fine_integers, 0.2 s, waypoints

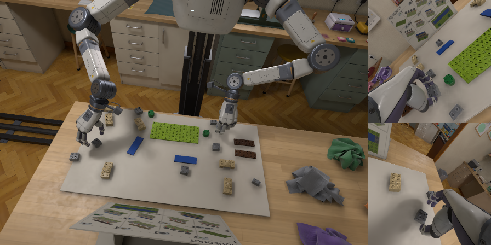R 541 -401 62, 0 0 -100, 82 -58 0, 56, tips 15 11 124, 24 82 126, 6 82 125, -10 40 66, -21 39 59. L 404 134 61, 0 0 -100, -100 9 0, 26, tips 15 -25 124, 24 -65 126, 7 -66 125, -10 -40 61, -21 -40 55. Base. Camera 1040 -44 851, -63 1 -78, -9 99 9
54144,-40074,6186,27864,14410,-14,5606,1510,1117,12448,2362,8232,12552,601,8216,12544,-990,4029,6566,-2130,3891,5940,40426,13367,6053,-21167,23196,-34,2560,1501,-2505,12436,2393,-6546,12552,721,-6584,12543,-969,-3977,6103,-2065,-3969,5491,0,0,0

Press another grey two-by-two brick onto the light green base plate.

54156,-40077,6183,27863,14408,-19,5640,1512,1060,12447,2368,8285,12552,603,8247,12540,-994,4038,6542,-2111,3889,5937,40414,13365,6012,-21168,23209,-23,1085,1793,-5493,11356,2157,-4999,12054,604,-5070,11937,-967,-4079,5759,-2066,-3989,5254,-7,-25,2
